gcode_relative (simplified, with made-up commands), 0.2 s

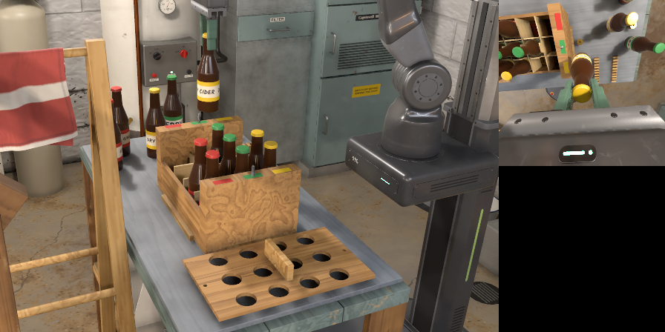R 509 -254 353, 0 0 -100, 0 -100 0, 29. Base. Camera 1049 1099 741, -39 -81 -44, -90 43 3

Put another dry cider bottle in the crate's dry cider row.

G91 G1 X-4.8 Y45.6 Z12.9 A0.0 B0.0 C0.0 S0.1
